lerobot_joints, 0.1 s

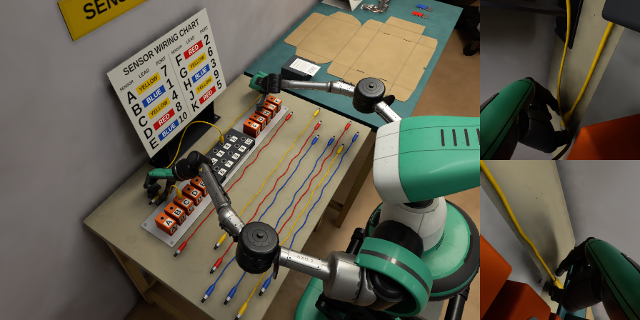R joints 113 36 -104 59 -131 65 -156, 759 -390 863, -1 -62 -78, 100 -2 1, 7, tips 14 31 124, 15 63 125, 6 43 72, -10 41 64, -22 40 57. L joints 112 24 -104 57 46 -69 27, 775 274 863, 6 68 -73, -100 9 -1, 13, tips 14 -26 125, 15 -64 125, 7 -43 75, -10 -40 66, -22 -39 60. Torso joints 130. Base. Camera 224 624 1805, 34 -53 -78, -83 -55 2
{"right_j1.pos": 112.7, "right_j2.pos": 36.4, "right_j3.pos": -103.8, "right_j4.pos": 59.2, "right_j5.pos": -130.7, "right_j6.pos": 64.8, "right_j7.pos": -155.8, "right_grip.pos": 7, "right_thumb_x.pos": 14.3, "right_thumb_y.pos": 31.3, "right_thumb_z.pos": 124.0, "right_index_x.pos": 15.4, "right_index_y.pos": 62.7, "right_index_z.pos": 124.6, "right_middle_x.pos": 6.5, "right_middle_y.pos": 43.4, "right_middle_z.pos": 71.6, "right_ring_x.pos": -9.8, "right_ring_y.pos": 40.8, "right_ring_z.pos": 63.5, "right_little_x.pos": -21.5, "right_little_y.pos": 39.5, "right_little_z.pos": 57.5, "left_j1.pos": 111.6, "left_j2.pos": 23.7, "left_j3.pos": -103.7, "left_j4.pos": 57.3, "left_j5.pos": 45.8, "left_j6.pos": -69.1, "left_j7.pos": 26.7, "left_grip.pos": 13, "left_thumb_x.pos": 13.8, "left_thumb_y.pos": -26.0, "left_thumb_z.pos": 125.2, "left_index_x.pos": 15.3, "left_index_y.pos": -64.2, "left_index_z.pos": 124.9, "left_middle_x.pos": 6.6, "left_middle_y.pos": -43.5, "left_middle_z.pos": 74.5, "left_ring_x.pos": -9.8, "left_ring_y.pos": -40.4, "left_ring_z.pos": 66.3, "left_little_x.pos": -21.6, "left_little_y.pos": -39.1, "left_little_z.pos": 59.8, "t1.pos": 129.9, "forward.pos": 0.0, "left.pos": 0.0, "turn_left.pos": 0.0}

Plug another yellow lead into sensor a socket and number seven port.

{"right_j1.pos": 112.7, "right_j2.pos": 36.4, "right_j3.pos": -103.8, "right_j4.pos": 59.0, "right_j5.pos": -130.6, "right_j6.pos": 64.6, "right_j7.pos": -155.8, "right_grip.pos": 8, "right_thumb_x.pos": 14.8, "right_thumb_y.pos": 31.3, "right_thumb_z.pos": 123.9, "right_index_x.pos": 15.0, "right_index_y.pos": 63.1, "right_index_z.pos": 124.6, "right_middle_x.pos": 6.4, "right_middle_y.pos": 43.4, "right_middle_z.pos": 72.5, "right_ring_x.pos": -9.8, "right_ring_y.pos": 40.8, "right_ring_z.pos": 65.2, "right_little_x.pos": -21.3, "right_little_y.pos": 39.6, "right_little_z.pos": 58.2, "left_j1.pos": 111.6, "left_j2.pos": 23.6, "left_j3.pos": -103.7, "left_j4.pos": 57.1, "left_j5.pos": 45.8, "left_j6.pos": -69.0, "left_j7.pos": 26.8, "left_grip.pos": 11, "left_thumb_x.pos": 15.3, "left_thumb_y.pos": -29.1, "left_thumb_z.pos": 124.1, "left_index_x.pos": 15.0, "left_index_y.pos": -64.7, "left_index_z.pos": 124.8, "left_middle_x.pos": 6.6, "left_middle_y.pos": -43.4, "left_middle_z.pos": 74.6, "left_ring_x.pos": -9.8, "left_ring_y.pos": -40.4, "left_ring_z.pos": 66.5, "left_little_x.pos": -21.3, "left_little_y.pos": -39.2, "left_little_z.pos": 60.1, "t1.pos": 129.7, "forward.pos": 0.1, "left.pos": 0.0, "turn_left.pos": 0.0}
